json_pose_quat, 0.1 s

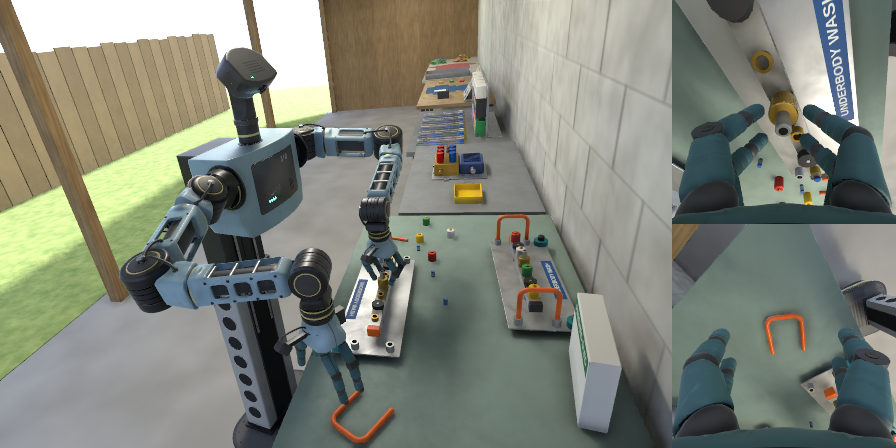R 459 -417 1019, 0 1 -100, -91 42 0, 112, tips 18 -65 131, 19 65 131, -19 65 131, -19 -65 131. L 399 47 935, 2 10 -100, -98 20 0, 39, tips 18 27 131, 19 -28 131, -19 -26 131, -19 26 131. Base. Camera 797 -918 1607, -44 79 -43, 89 43 -12
{"right": {"position": [0.459, -0.417, 1.019], "rotation": [0.004, -0.539, 0.843, 0.002], "gripper": 0.112, "thumb": [0.018, -0.065, 0.131], "index": [0.019, 0.065, 0.131], "middle": [-0.019, 0.065, 0.131], "ring": [-0.019, -0.065, 0.131]}, "left": {"position": [0.399, 0.047, 0.935], "rotation": [0.038, -0.633, 0.773, 0.032], "gripper": 0.039, "thumb": [0.018, 0.027, 0.131], "index": [0.019, -0.028, 0.131], "middle": [-0.019, -0.026, 0.131], "ring": [-0.019, 0.026, 0.131]}, "base": [0.000, 0.000, 0.000]}

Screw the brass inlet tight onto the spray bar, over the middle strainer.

{"right": {"position": [0.459, -0.417, 1.020], "thumb": [0.019, -0.064, 0.131], "index": [0.019, 0.064, 0.131]}, "left": {"position": [0.389, 0.047, 0.934], "rotation": [0.027, -0.831, 0.554, 0.042], "middle": [-0.019, -0.027, 0.131], "ring": [-0.019, 0.027, 0.131]}}
